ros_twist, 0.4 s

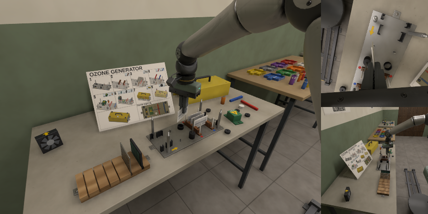R 562 -96 171, 0 1 -100, 92 39 0, 1. Base. Camera 137 275 511, 73 -46 -51, -53 -84 -1

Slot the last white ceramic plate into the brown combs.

twist: {linear: {x: 0.002, y: -0.268, z: -0.025}, angular: {x: -0.02, y: 0.01, z: -0.76}}
gripper: {position: 0.000}
cmd_vel: {linear: {x: 0.000, y: 0.000}, angular: {z: 0.000}}
